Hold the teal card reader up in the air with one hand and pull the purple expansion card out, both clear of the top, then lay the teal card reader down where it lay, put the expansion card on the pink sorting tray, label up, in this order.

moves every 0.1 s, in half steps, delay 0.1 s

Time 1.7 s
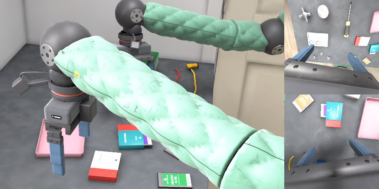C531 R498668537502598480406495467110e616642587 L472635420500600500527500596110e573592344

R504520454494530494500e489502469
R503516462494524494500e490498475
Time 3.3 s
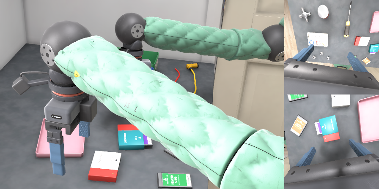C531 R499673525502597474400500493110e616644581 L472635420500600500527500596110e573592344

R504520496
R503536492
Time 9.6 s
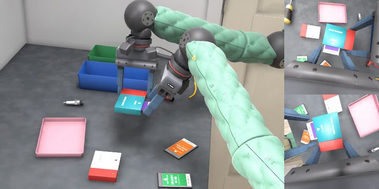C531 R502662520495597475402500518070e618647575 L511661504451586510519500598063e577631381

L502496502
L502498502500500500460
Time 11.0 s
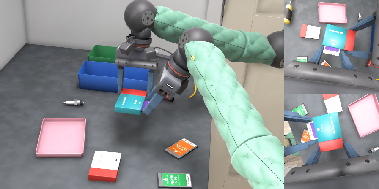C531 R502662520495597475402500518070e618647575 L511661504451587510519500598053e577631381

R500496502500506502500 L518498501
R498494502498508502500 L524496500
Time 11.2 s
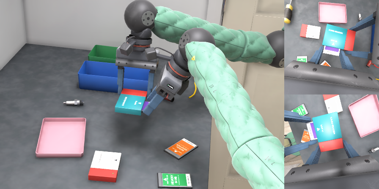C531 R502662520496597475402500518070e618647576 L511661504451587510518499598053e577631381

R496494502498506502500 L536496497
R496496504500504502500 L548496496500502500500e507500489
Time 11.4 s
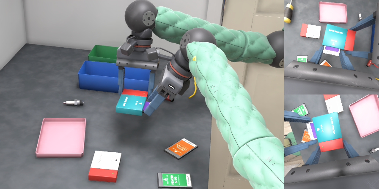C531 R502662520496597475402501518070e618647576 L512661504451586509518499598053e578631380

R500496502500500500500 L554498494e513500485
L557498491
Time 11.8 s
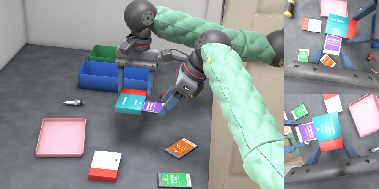C531 R502662520496597475402501518070e618647575 L522661502451586510519499598053e581632377

L554498492
L542498495
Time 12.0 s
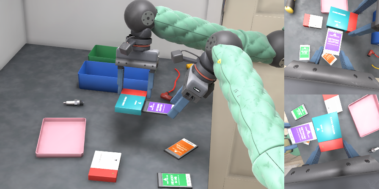C531 R502662520496597475402500519070e618647575 L528661501451586510519499598053e584633375

L524498498
hold
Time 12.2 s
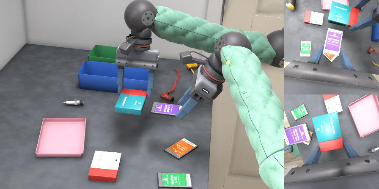C531 R502662520496597475402500519070e618647575 L532661500451586510519499598053e586634374

hold
hold
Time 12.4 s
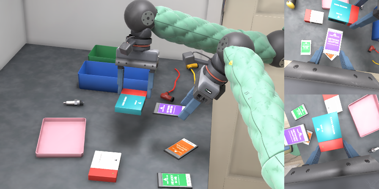C531 R502662520496597475402500519070e618647575 L533661500451587510519499598053e586634374

hold
hold
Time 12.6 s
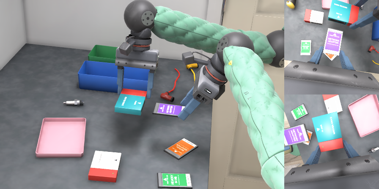C531 R502662520496597475402501518070e618647575 L533661500451587510519499598053e586634374

R504496504 L502496502
hold
L502496504
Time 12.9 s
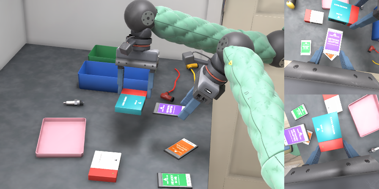C531 R502662520496597475402500518070e618647576 L533661500451587510519499598053e586634374

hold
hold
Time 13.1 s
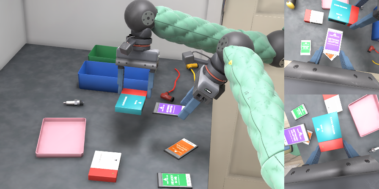C531 R502662521496597475402501518070e618647576 L533661500451587510519499598053e586634374

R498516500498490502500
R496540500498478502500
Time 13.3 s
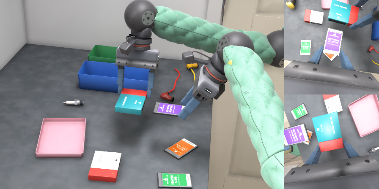C531 R502662520496597475402500518070e618647576 L533661500451587510519499598053e586634374

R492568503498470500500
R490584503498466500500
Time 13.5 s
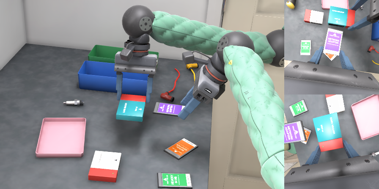C531 R501668520498596474400500509070e618647576 L533661500451587510519499598053e586634374

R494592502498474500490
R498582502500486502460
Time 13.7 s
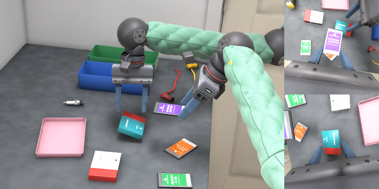C531 R500677520501596473400501496060e617646577 L533661500451587510519499598053e586634374

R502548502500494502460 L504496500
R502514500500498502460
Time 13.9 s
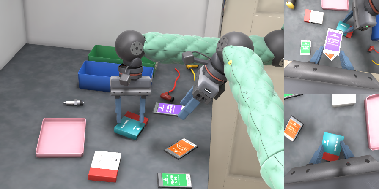C531 R499686521502596473400500493043e618647576 L533661500451587510519499598053e586634374

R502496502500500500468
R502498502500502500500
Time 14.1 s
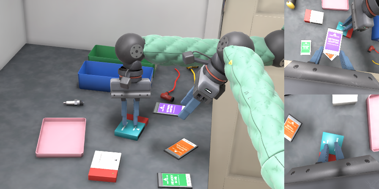C531 R499686521502596473400500492016e618647576 L533660500451587510519499598053e586634374

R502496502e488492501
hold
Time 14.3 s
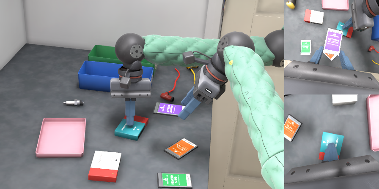C531 R499687521502596473400500493000e618647576 L533661500451587510519499598053e586634374

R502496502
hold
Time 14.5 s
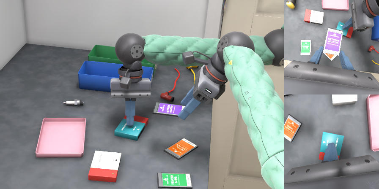C531 R499686521502596473400500493000e618647577 L533661500451587510519499598053e586634374

R504492506500502500540
R509484515500504500540
R514478529500512500540
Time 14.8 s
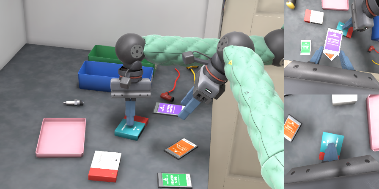C531 R500686521502596473400500494004e618647577 L533661500451587510519499598053e586634374

R517482539500526500540
R520490545500536500540
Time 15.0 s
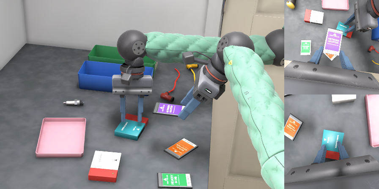C531 R501684524501596473400500497044e620647579 L533661500451587510519499598053e586634374

R517494543500540500527
R517496537502538500500
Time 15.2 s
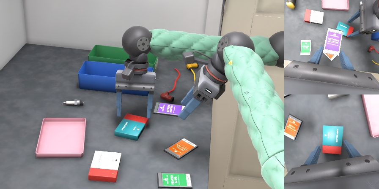C531 R502683528497596473400500510084e624650580 L533661500451587510519499598053e586634374

R512496527502530500500
R510498521502520500500
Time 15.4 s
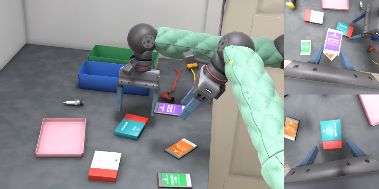C531 R504683532494596474403500523092e627652580 L533660500451587510519499598053e586634374

R505496512500510500500
R504498506500506500500
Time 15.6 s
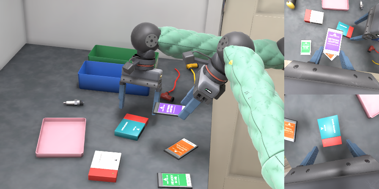C531 R505683534492597475405500531092e629653580 L533661500451587510519499598053e586634374

hold
R502496502
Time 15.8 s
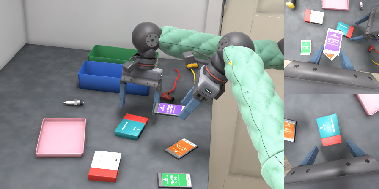C531 R505683535492597476406500533092e630653580 L533661500451587510519499598053e586634374

hold
hold
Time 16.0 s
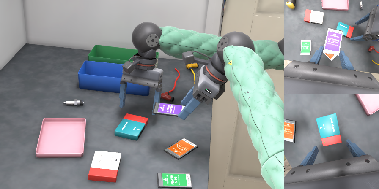C531 R505683535491597476406500534092e630653580 L533661500451587510519499598053e586634374

R500516496
R499534492e492498495
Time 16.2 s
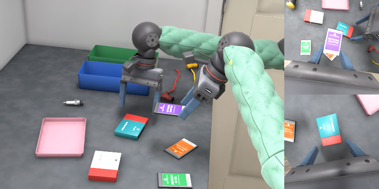C531 R505683535491597476406500534092e630653580 L533661500451587510519499598053e586634374

R499540488
R499532492
